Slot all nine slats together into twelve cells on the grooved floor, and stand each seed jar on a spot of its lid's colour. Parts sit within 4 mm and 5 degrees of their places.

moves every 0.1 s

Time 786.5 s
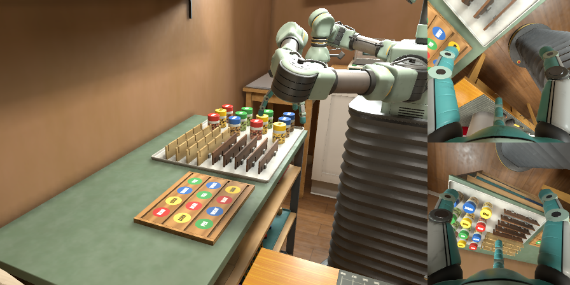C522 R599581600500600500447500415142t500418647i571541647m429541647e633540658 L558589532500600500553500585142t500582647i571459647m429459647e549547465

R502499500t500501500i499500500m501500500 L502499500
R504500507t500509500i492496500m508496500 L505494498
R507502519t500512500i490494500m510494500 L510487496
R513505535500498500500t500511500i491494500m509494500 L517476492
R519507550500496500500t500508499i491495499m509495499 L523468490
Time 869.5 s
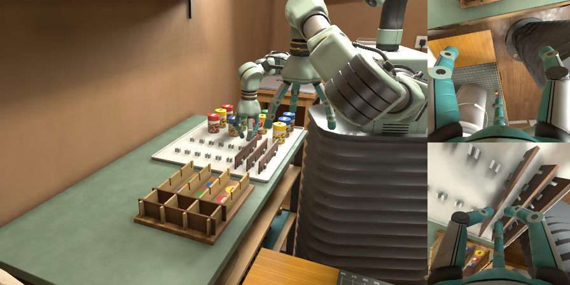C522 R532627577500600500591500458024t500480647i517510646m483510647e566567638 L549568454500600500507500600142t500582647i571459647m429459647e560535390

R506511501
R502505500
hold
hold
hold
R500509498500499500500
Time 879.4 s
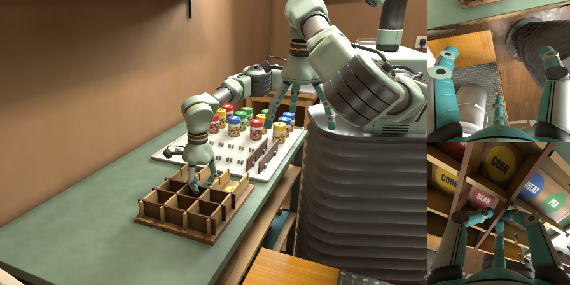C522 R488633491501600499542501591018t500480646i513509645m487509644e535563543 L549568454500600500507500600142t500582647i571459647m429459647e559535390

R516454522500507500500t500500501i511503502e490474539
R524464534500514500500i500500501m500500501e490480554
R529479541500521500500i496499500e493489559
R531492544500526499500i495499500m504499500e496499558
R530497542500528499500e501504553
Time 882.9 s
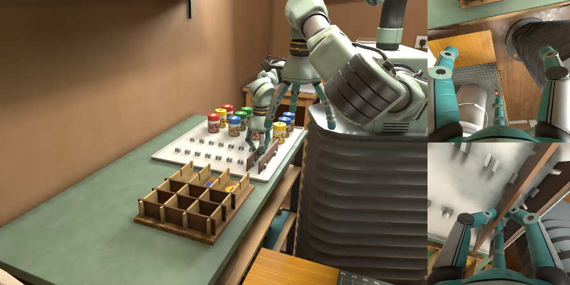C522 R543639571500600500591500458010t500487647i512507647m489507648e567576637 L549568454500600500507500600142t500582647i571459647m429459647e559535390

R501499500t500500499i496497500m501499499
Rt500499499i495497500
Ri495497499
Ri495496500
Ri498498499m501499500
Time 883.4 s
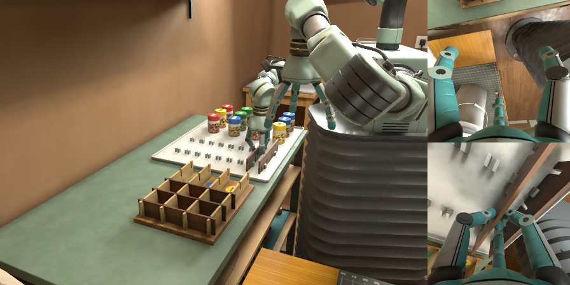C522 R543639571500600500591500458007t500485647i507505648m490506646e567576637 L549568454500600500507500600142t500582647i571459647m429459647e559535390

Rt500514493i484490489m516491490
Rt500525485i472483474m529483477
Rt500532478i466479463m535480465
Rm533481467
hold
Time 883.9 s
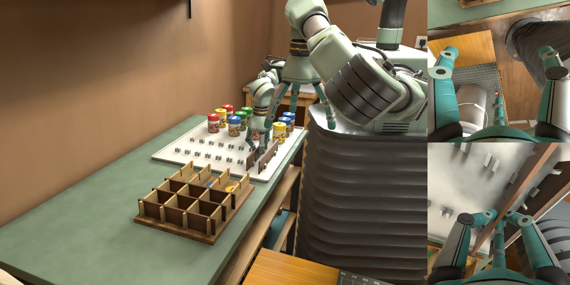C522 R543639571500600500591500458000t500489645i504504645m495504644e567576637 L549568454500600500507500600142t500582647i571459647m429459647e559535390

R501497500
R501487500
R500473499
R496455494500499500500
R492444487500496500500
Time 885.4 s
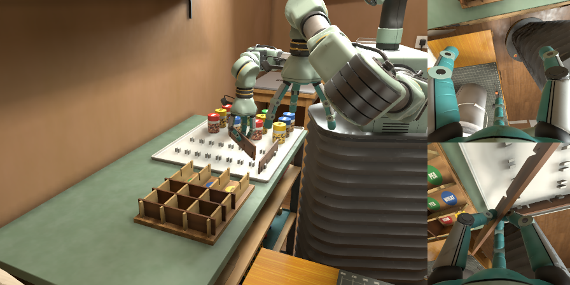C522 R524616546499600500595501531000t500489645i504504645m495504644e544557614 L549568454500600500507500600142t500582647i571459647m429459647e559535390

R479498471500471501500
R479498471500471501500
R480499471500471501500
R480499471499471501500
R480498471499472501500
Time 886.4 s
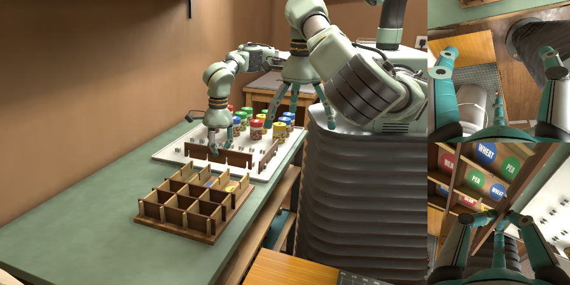C522 R500616513499600497542503591000t500489645i504504645m495504644e532551581 L549568454500600500507500600142t500582647i571459647m429459647e559535390

R478507469
R487508482
R495505494
hold
hold
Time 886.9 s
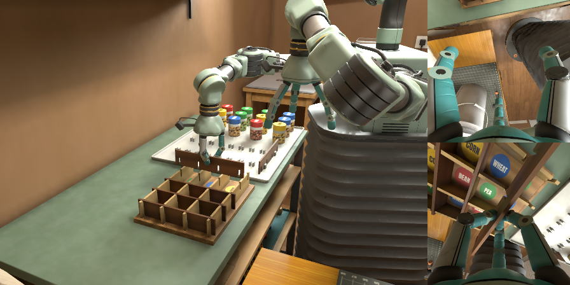C522 R495619507499600497542503591000t500489645i504504645m495504644e531553569 L549568454500600500507500600142t500582647i571459647m429459647e559534390

hold
hold
R502499500
R502501500501500499500
R502503500502499498500
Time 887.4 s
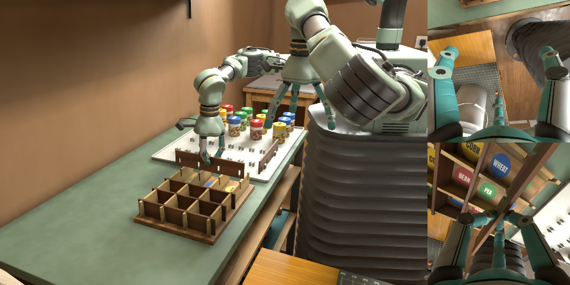C522 R495620506499600498542502591000t500489645i504504645m495504644e531553569 L549568454500600500507500600142t500582647i571459647m429459647e559534390

R501505500503499498500
R501505500
R501505501
R501505501
R501505501500500500500
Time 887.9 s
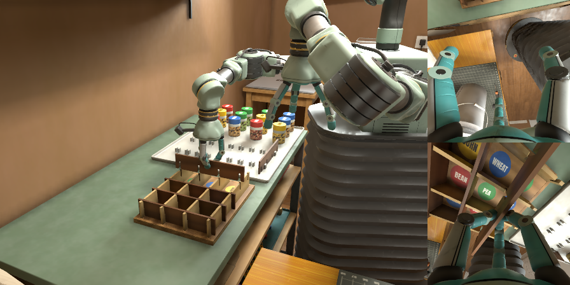C522 R495623506501600500541500591000t500489645i504504645m495504644e531555567 L549568454500600500507500600142t500582647i571459647m429459647e559534390

R501505501
R502505501
R502505501
R502505501e500511498
R501505501e500510497
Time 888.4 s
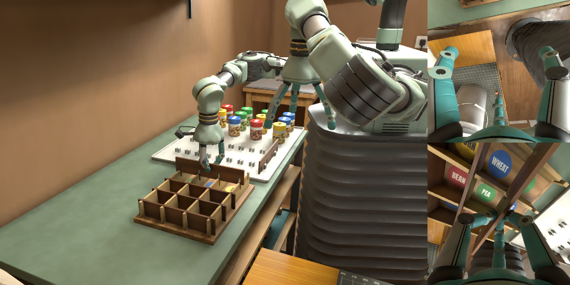C522 R495626506501600500541500591000t500489645i504504645m495504644e531557566 L549568454500600500507500600142t500582647i571459647m429459647e559535390

R501506501
R501505501
R502505501
R502505501
R502505501
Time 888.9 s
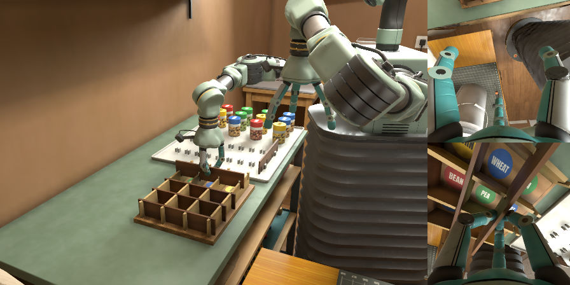C522 R495629506501600500541500591000t500489645i504504645m495504644e531559566 L549568454500600500507500600142t500582647i571459647m429459647e559535390

R501505501
R501505501
R501505501
R502505501
R502505501
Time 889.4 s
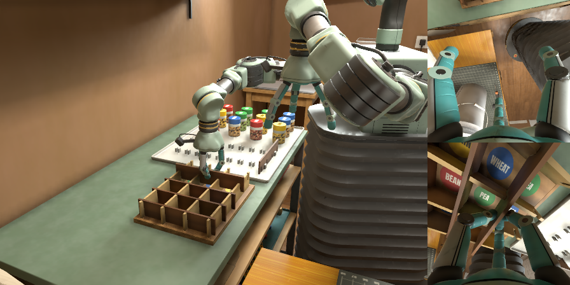C522 R495632506501600500541499591000t500489645i504504645m495504644e531561566 L549568454500600500507500600142t500582647i571459647m429459647e559535390

R502505501
R501506501
R501505501
R501505501
R502505501
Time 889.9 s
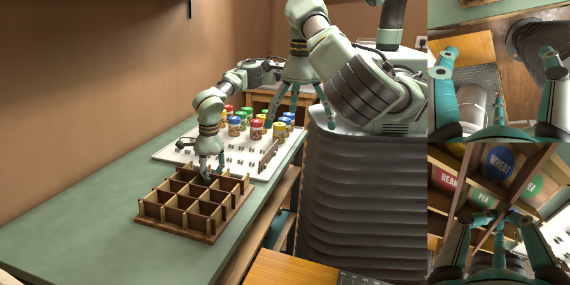C522 R495634506501600500541500591000t500489645i504504645m495504644e532563566 L549568454500600500507500600142t500582647i571459647m429459647e559535390

R502505501
R502505500
R501505500
R501505501t500524484i472482473m527483475
R501502501t500510495i488492492m512493492
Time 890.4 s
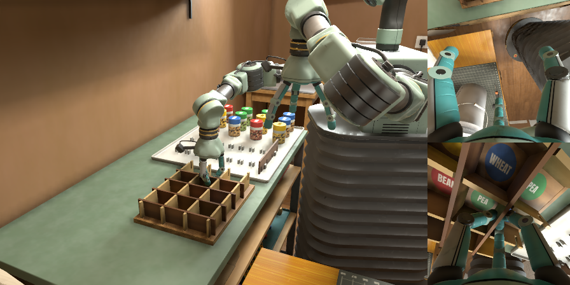C522 R495637506501600500541500591000t500489645i504504645m495504644e532565565 L549568454500600500507500600142t500582647i571459647m429459647e559535390

R501500501t500499500i501500500m499500500
Rt500498500i502501500m498501500
R501500501t500498500
hold
hold
R502489501t500498500i503500500m497500500
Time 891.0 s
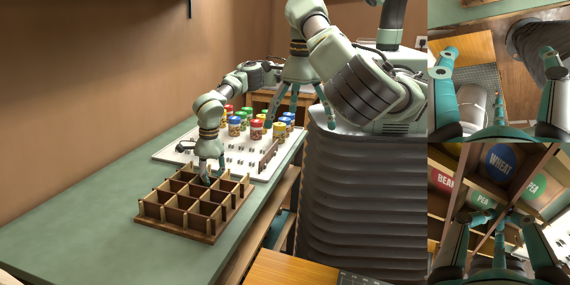C522 R495637506501600500541499591005t500486646i506506646m493506645e532565565 L549568454500600500507500600142t500582647i571459647m429459647e559535390

R503476503t500494500i512504500m490504501
R508460508499503500500t500493500i514505500m488504501
R514454515500508500500t500496501m491504502
R522462523500515500500t500499501i504502501m496502501
R528477529500522500500i500500501m500500501
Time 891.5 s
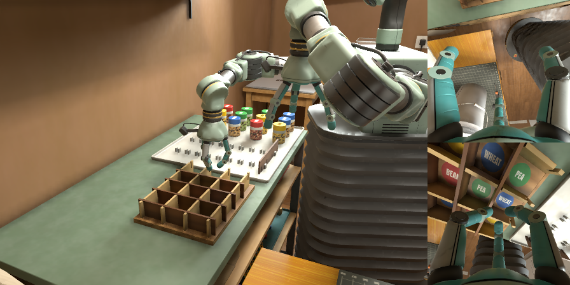C522 R499623510500600500549500587026t500479646i519511646m482510646e531555573 L549568454500600500507500600142t500582647i571459647m429459647e559535390

R531490532500526500500
R530496532500527500500
R530498531500527499500
R530499530500528499500
R530499530500528499500e510513535
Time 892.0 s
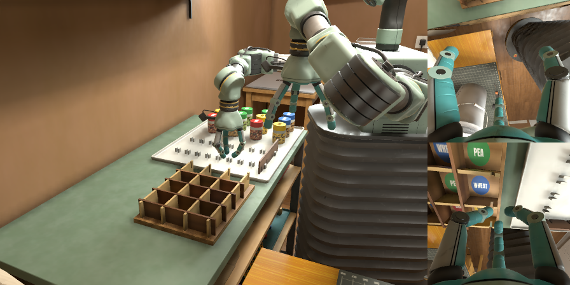C522 R512620524500600499579500561024t500480647i518510646m483510647e534556591 L549568454500600500507500600142t500582647i571459647m429459647e559535390

R530499530500528500500
R530499530500527500500
R530499530500527500500
R530499530501527499500
R530499530501528499500
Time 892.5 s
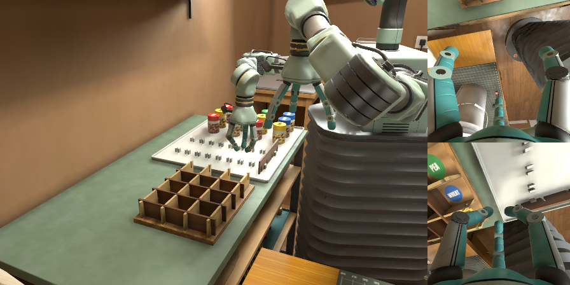C522 R525620537500600499597500522024t500480647i518510646m483510647e540561606 L549568454500600500507500600142t500582647i571459647m429459647e560535390

R530499530500528499500
R529499531500528500500
R529499531500527500500
R530500531501527500500
R534501534500526500500
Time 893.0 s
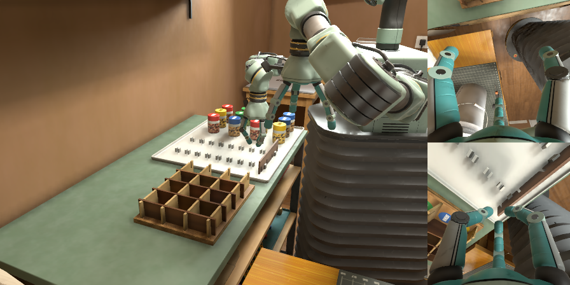C522 R538620550500600500598500480024t500480647i518510646m483510647e548566620 L549568454500600500507500600142t500582647i571459647m429459647e560535390

R537504537500524500500
R537511537500516499500
R533519533500508499500
R523521522
R513518512
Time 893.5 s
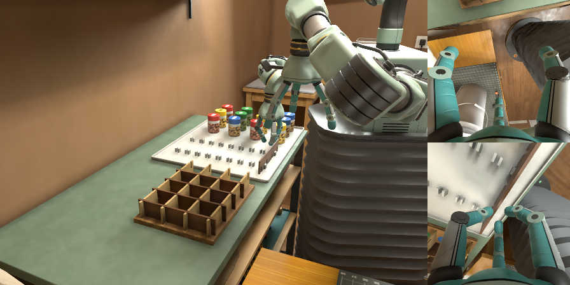C522 R552626565500600499591500458024t500480647i518510646m483510647e562571634 L549568454500600500507500600142t500582647i571459647m429459647e560535390

R504510504501500500500
hold
hold
hold
hold
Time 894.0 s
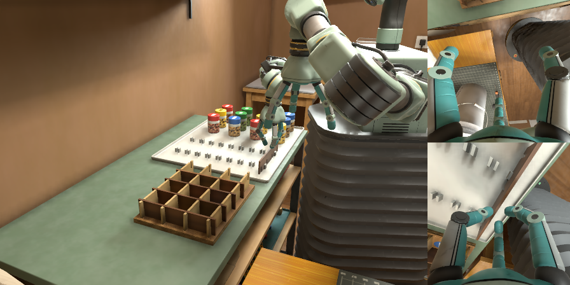C522 R553629566500600500591500458024t500480647i518510646m483510647e563573635 L549568454500600500507500600142t500582647i571459647m429459647e559535390

R501509500
R501519500t500504500i497498500m504498500
R501527500t500505500i496498500
R501525500t500505500i496498500m505497500
R501517500t500505500i496498500m505497500
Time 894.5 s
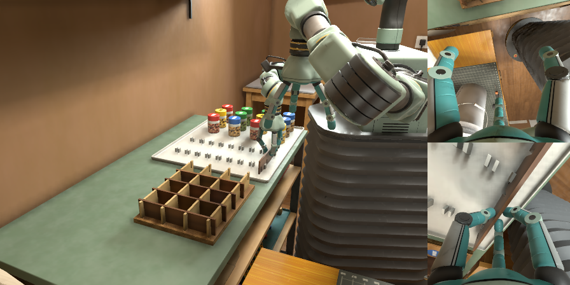C522 R553638566500600500591500458015t500485647i514508647m487508647e565578635 L549568454500600500507500600142t500582647i571459647m429459647e559535390

Rt500505500i496498500m505497500
Rt500505500i496497500m505497500
Rt500500499i496497500m500499500
Rt500499499i495497499
Ri495497499
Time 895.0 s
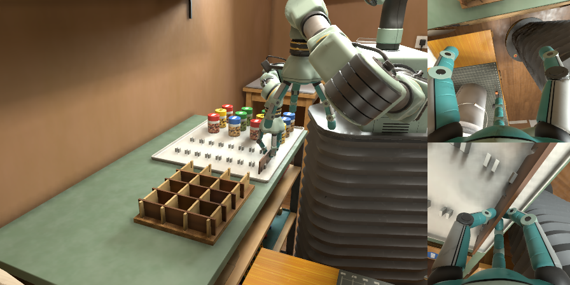C522 R553639566500600500591500458009t500486647i509506647m490506647e565579635 L549568454500600500507500600142t500582647i571459647m429459647e559535390

Rt500501499i499499499m502498498
Rt500514493i486491490m517490489
Rt500526484i474484477m530483475
Rt500533477i467479466m534479466
Rt500531478i467480466m533480466
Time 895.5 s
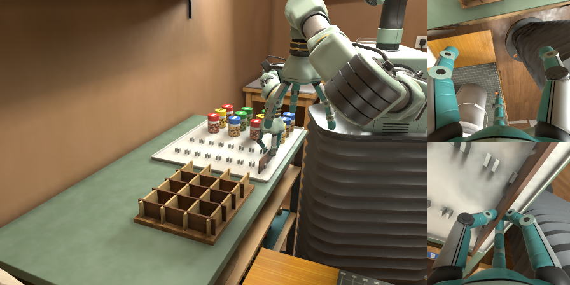C522 R553639566500600500591500458000t500489645i505504644m495504644e565579635 L549568454500600500507500600142t500582647i571459647m429459647e559535390

Rt500530479i468480467m532480467
Ri468480467
R501497500t500529479
R501487500
R501475499
R497458496500498500500
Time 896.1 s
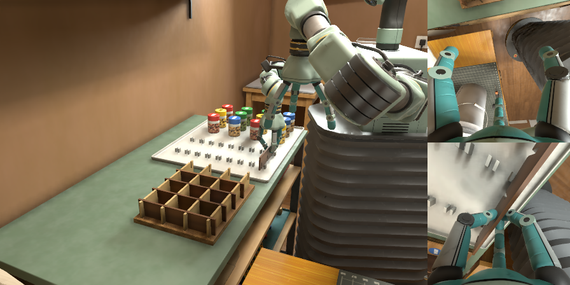C522 R553634566500600500591500458000t500489645i505505644m496505644e564577635 L549568454500600500507500600142t500582647i571459647m429459647e559535390

R493449493500494500500
R487452488500486500500
R484464485500479500500
R481477482500474500500
R479485481500472501500
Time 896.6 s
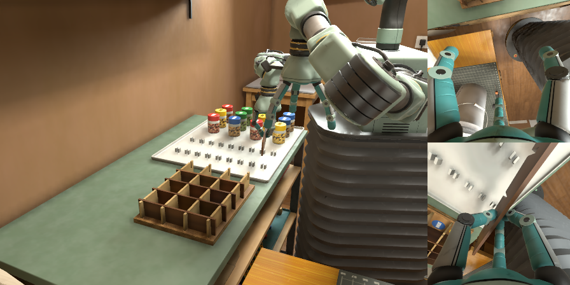C522 R546617560500600500599500483000t500489645i505505644m496505644e556564630 L549568454500600500507500600142t500582647i571459647m429459647e559535390

R478491481500472501500
R479495481500472501500
R478497480500472501500
R478498480500472501500
R478498480499472501500
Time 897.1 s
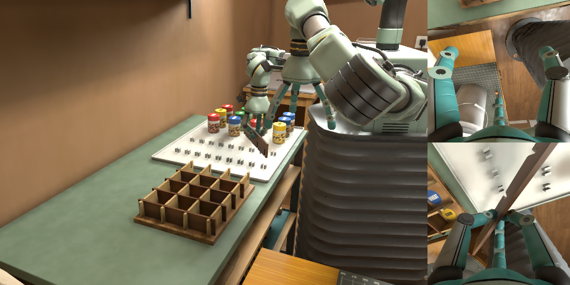C522 R537616552499600500597501523000t500489645i505505644m496505644e548559621 L549568454500600500507500600142t500582647i571459647m429459647e559535390

R478499480499472501500
R478499480499472501500
R478499480500472501500
R477498481500473501500
R478498481500472501500
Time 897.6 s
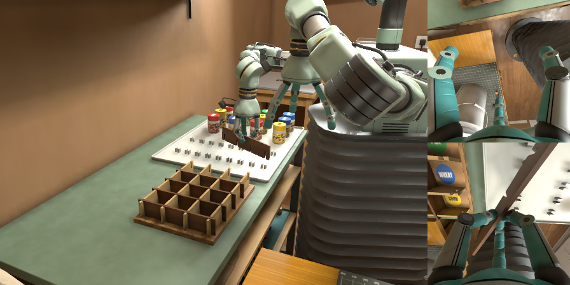C522 R526616542499600499576502565000t500489645i505505644m496505644e543555612 L549568454500600500507500600142t500582647i571459647m429459647e559535390

R478499480499472500500
R477499480499472500500
R473499476499474501500
R469499473499477501500
R464501468499485501500
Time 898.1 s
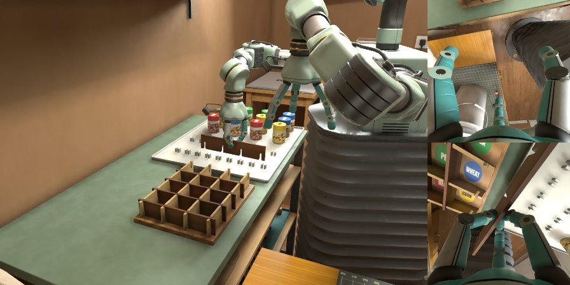C522 R513616531499600498545503589000t500489645i505505644m496505644e537552600 L549568454500600500507500600142t500582647i571459647m429459647e560535390

R463503468
R471506474500498501500
R483508484
R493506494
hold
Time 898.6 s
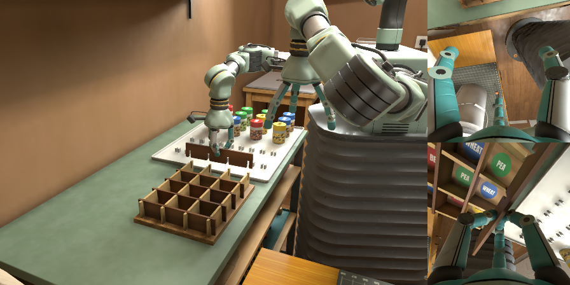C522 R503619522499600498542503591000t500489645i505505644m496505644e533553587 L549568454500600500507500600142t500582647i571459647m429459647e559535390

hold
hold
hold
hold
R501501500501501499500
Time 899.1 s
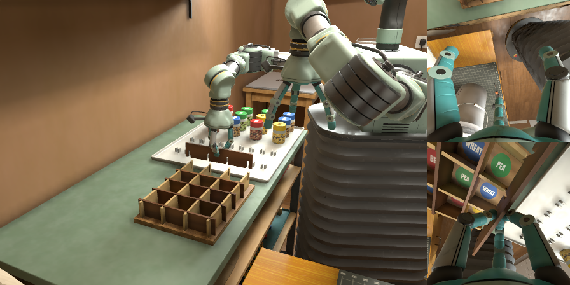C522 R503619522499600497542503591000t500489645i505505644m496505644e533553587 L549568454500600500507500600142t500582647i571459647m429459647e559535390

R502503501502501498500
R502505501503501498500
R502505500
R501505500
R501505501
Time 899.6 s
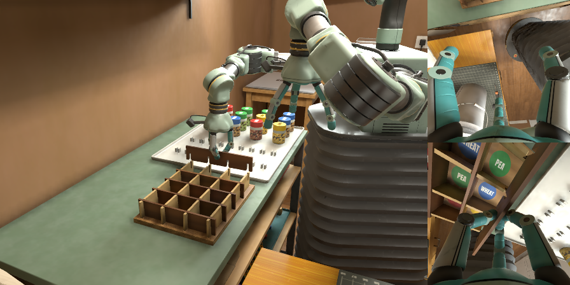C522 R503622522501600500543499590000t500489645i505505644m496505644e533554585 L549568454500600500507500600142t500582647i571459647m429459647e559535390

R501505502
R501505501
R501505501
R501505501
R501505501
